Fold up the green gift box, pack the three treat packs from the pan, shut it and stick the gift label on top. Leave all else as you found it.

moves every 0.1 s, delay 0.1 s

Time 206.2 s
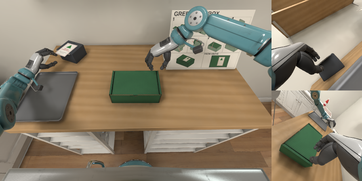C554 R527595350500600500400500504030t515524625i521569625m504570625e598547299 L389610383534550580481587454027t515474625i521432626m504432625e402578283 E500554

hold
L500500500
hold
hold
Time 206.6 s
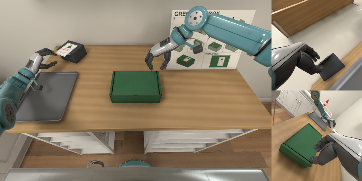C554 R527595350500600500400500504030t515524625i521569625m504570625e598547299 L389609383534550580481587454027t515474625i521432626m504432625e402578283 E500554

hold
R501500500 L501500500
R502500500 L502500500 B500502500
R504500499 L505500499 B501504500
R506500498 L506500499 B501507500
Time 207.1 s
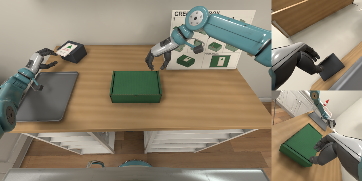C554 R528595350500600500400500504030t515524625i521569625m504570625e599547299 L390609383534550580481587454027t515474625i521432626m504432625e402581281 E500554

R509500499 L508501499 B502509500
R511500498 L510500498 B502510500
R512500498 L513500498 B502511500
R514500498 L515500497 B502513500
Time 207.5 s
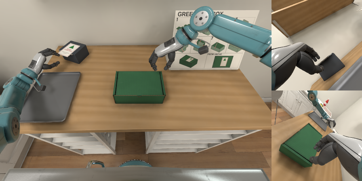C554 R532595349500600501400500504030t515524625i521569625m504570625e602547297 L394609383534550580481587454027t515474625i521432626m504432625e403587275 E500554

R514500497 L515500497 B502514500
R515500497 L515500497 B502515500
R516500497 L515500497 B503515500
R516500497 L515500497 B503514500
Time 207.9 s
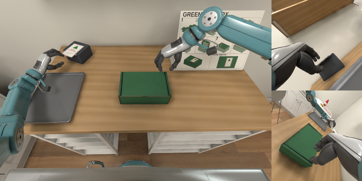C554 R539595348500600501400500504030t515524625i521569625m504570625e606547294 L401609381533550580481587454027t515474625i521432626m504432625e405593270 E500554

R515500498 L516500498 B502514500
R514500498 L516500498 B502514500
R513500498 L513500497 B502512500
R512500498 L511500498 B502511500
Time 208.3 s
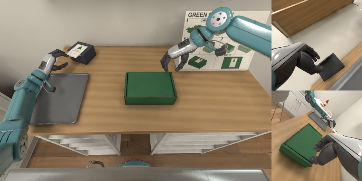C554 R545595347500600501400500504030t515524625i521569625m504570625e610548291 L407609380533550580481587454027t515474625i521432626m504432625e408596266 E500554

R511501498 L511500498 B502509500
R508500499 L509500499 B502507500
R505500499 L506500499 B501506501
R504500500
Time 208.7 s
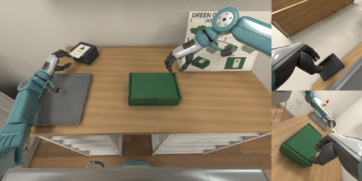C554 R548595346500600501400500504030t515524625i521569625m504570625e612548289 L411609380534550580481587454027t515474625i521432626m504432625e408598264 E500554

L501500499
hold
hold
hold
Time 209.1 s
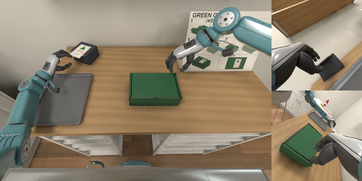C554 R549595346500600500400500504030t515524625i521569625m504570625e612548289 L411609380534550580481587454027t515474625i521432626m504432625e408598264 E500554

hold
hold
L501500501
L502499508
L504499516500501501500
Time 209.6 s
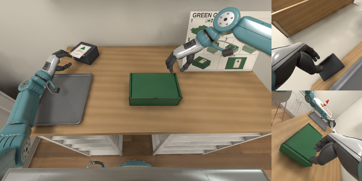C554 R549595346500600500400500504030t515524625i521569625m504570625e612548289 L411609380534550580481587454027t515474625i521432626m504432625e409598266 E500554

L507499520
L508499521500500500500
L508500520
L507500518
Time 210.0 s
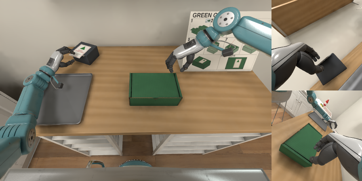C554 R549595346500600500400500504030t515524625i521569625m504570625e612548289 L414609388534550580481587454027t515474625i521432626m504432625e413593276 E500554

L505500511
L502500504
hold
hold
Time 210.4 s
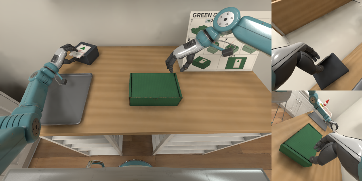C554 R549595346500600500400500504030t515524625i521569625m504570625e612548289 L416609392534550580481587454027t515474625i521432626m504432625e414591279 E500554

hold
Lt500494500i500506500m500505500
hold
Lt500494500i500506500m500505500
Lt500495500i500506500m500505500
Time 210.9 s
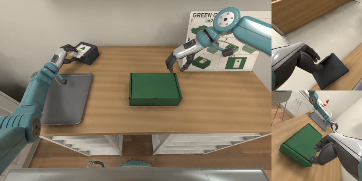C554 R549595346500600500400500504030t515524625i521569625m504570625e612548289 L416609392534550580481587454017t515469625i521438626m504437625e414591279 E500554

Lt500495500i500506500m500505500
Lt500495500i500507500m500505500
Lt500495500i500507500m500505500
Lt500495500i500506499m500505500
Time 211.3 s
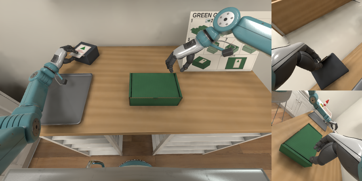C554 R549595346500600500400500504030t515524625i521569625m504570625e612548289 L416609392534550580481587454004t516463625i521445626m504443625e414591279 E500554

Lt500494500i500503499m500505500
Lt500500499m500505500
Lt500495498i500507498m500501499
Lt500492497i499509497m500501498
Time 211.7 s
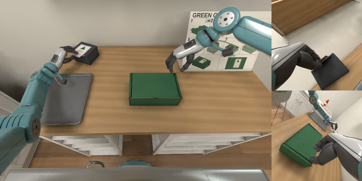C554 R549595346500600500400500504030t515524625i521569625m504570625e612548289 L416609392534550580481587454000t515461625i521446626m504446626e414591279 E500554

L500497501
L501490502i499507498
L501482502
L501476502t501493498
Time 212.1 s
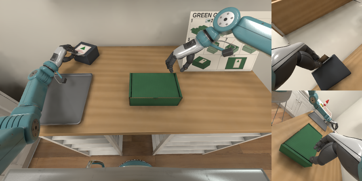C554 R549595346500600500400500504030t515524625i521569625m504570625e612548289 L416605393534550580481586454000t515461625i521449626m504447624e413592278 E500554

L500472502i500506498
L499472499m500502500
L497469495e481496489
L497467491i499505498m500502499e476495486
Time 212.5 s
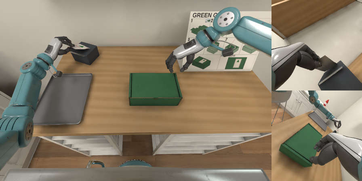C554 R549595346500600500400500504030t515524625i521569625m504570625e612548289 L416593392534550580481587454000t515460624i522450626m504446625e407590275 E500554

L503470487500499500500
L513477485
L525485483500498500500
L535492481500496500500
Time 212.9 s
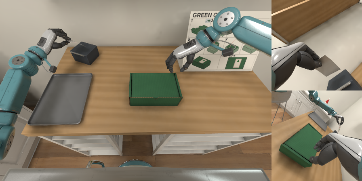C554 R549595346500600500400500504030t515524625i521569625m504570625e612548289 L421583386532551580481586453000t515460624i521449626m504446625e398589267 E500554

L541496481501496500500
L540498481502497499500e468467496
L536500482501497499500e478470502
L536502483499496500500e491483505
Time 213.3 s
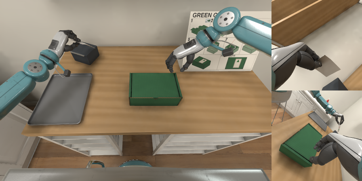C554 R549595346500600500400500504030t515524625i521569625m504570625e612548289 L437582378527549583485587453000t515460624i521449626m504446625e386578264 E500554

L542502481499496500500e500494508
L548502477499496500500
L551501476500495500500
L552500476500495500500
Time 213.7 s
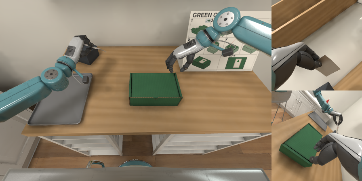C554 R549595346500600500400500504030t515524625i521569625m504570625e612548289 L456582369521550584488587452000t515460624i521449626m504446625e389578268 E500554

L552501476500495500500
L552500476500495500500
L552500476500495500500
L552500476500494501500
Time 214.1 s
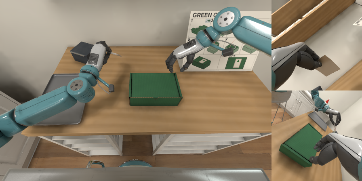C554 R549595346500600500400500504030t515524625i521569625m504570625e612548289 L478582359515550585492587451000t515460624i521449626m504446625e403588274 E500554

L552501476500494501500
L552501476500495500500
L552500476500495500500
L552500476500495500500e556511505
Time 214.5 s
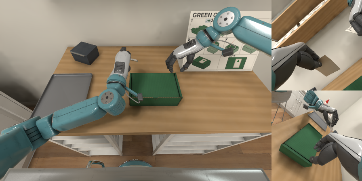C554 R549595346500600500400500504030t515524625i521569625m504570625e612548289 L500583348508550586495587450000t515460624i521449626m504446625e426598277 E500554

L552501476500495500500e556506503
L549501477500495500500e555505498
L542507480500496500500e547504494
L532510485500497500500e533500497
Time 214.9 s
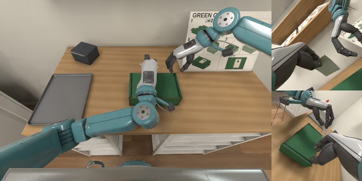C554 R549595346500600500400500504030t515524625i521569625m504570625e612548289 L520584339501550587499587450000t515460624i521449626m504446625e448600276 E500554

L517507492e517498501
Lt501494498m500503499e504498501
hold
hold
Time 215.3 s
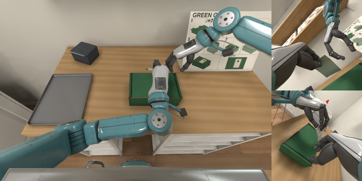C554 R549595346500600500400500504030t515524625i521569625m504570625e612548289 L525586337500550587500587450000t515460624i521449626m504447625e453599276 E500554

hold
hold
R489502501 L500507498500496495500e505500500
R479504502 L501514496500493490500e510499500
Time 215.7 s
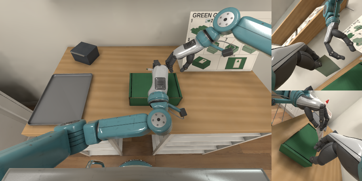C554 R547595347500600500400500504030t515524625i521569625m504570625e611548290 L525587336500550587503587450000t515460624i521449626m504447625e453599276 E500554

R474505503 L501515497500495492500e507498501
R475505503 L500513498500498497500e502498502
R475505503 L499511497
R475505503 L500510494
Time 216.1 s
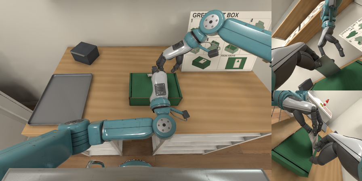C554 R537597348500600500400500504030t515524625i521569625m504570625e605549295 L525593335499550587511586451000t515460624i521449626m504447625e455599276 E500554

R475506502 L500512491
R476506502 L500515489
R481507502 L500516490
R487510501 L500515492
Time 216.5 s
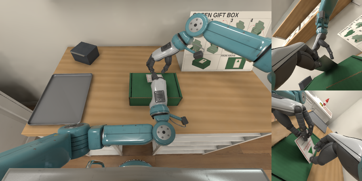C554 R527600349500600500400500504030t515524625i521569625m504570625e599551298 L525598331499550587511586450000t515460624i521449626m504447625e455601273 E500554

R494513499 L501510495
R498514499
R499515498 L500500500
R500514498
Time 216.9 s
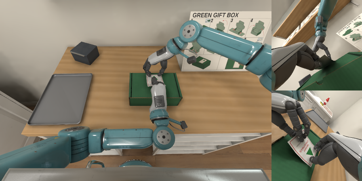C554 R525606348500600500400500504030t515524625i521569625m504570625e597554298 L525601330499550587511586450000t515460624i521449626m504447625e454602272 E500554

R500509499
R501506499499499500500
hold
hold
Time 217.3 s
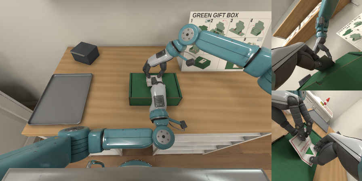C554 R525607348500600500400500504030t515524624i521569625m504569625e597555298 L525601330499550587511586450000t515460624i521450626m504447625e454602272 E500554

R501506499500500500500 Lt500495499i499503499m500502499
Lt500498500i500501500m500501500
Lt500501500i500499500m500499500
Li500499500m500499500
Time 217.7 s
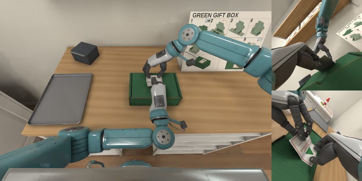C554 R525607348500600501400500504030t515524624i521569625m504569625e597555298 L525601330499550587511586450000t515461625i521449626m504446625e454602272 E500554

Lt500502500i500498500m500498500
Lt500502499i501493501m500497500
Lt500505499i500494499m500494500
Lt500510499i500483500m500491500
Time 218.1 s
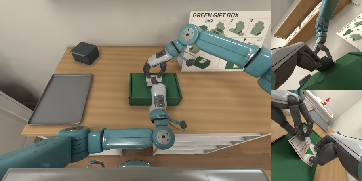C554 R525607348500600501400500504030t515524624i521569625m504569625e597554298 L525601330499550587511586450005t515465624i521448626m504443625e454602272 E500554

Lt500510499i500486500
Lt501508499i500491500
Lt501504500i500499500
hold
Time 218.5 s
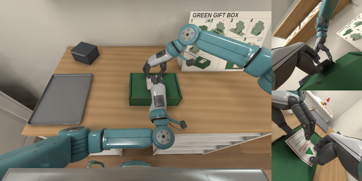C554 R525607348500600500400500504030t515524624i521569625m504569625e597554298 L525601330499550587511586450025t514476624i521435625m504436625e454602272 E500554

Rt499501500m500501501 Lt501499500
Lt502498500
Lt502497500
Lt502497501
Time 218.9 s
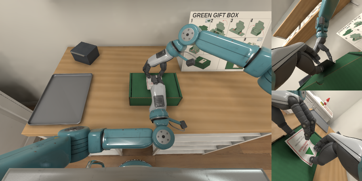C554 R525607348500600501400500504030t515524624i521569625m504569625e597555298 L525601330499550587511586451024t515475624i521436625m504436625e454602272 E500554

Lt501497501
hold
Lt501498500
hold
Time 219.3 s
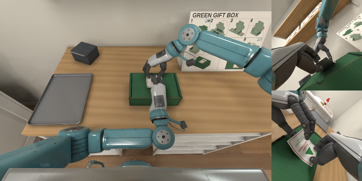C554 R525607348500600501400500504030t515524624i521569625m504569625e597555298 L525601330499550587511586450021t515472625i521436625m504436625e454602272 E500554

L498500497500504500500
R501507500t499501499 L493500491500511500500e474500505
L489500488500515500500e463499506
Rm500501501 L487500488500515500500t500499500e460498505
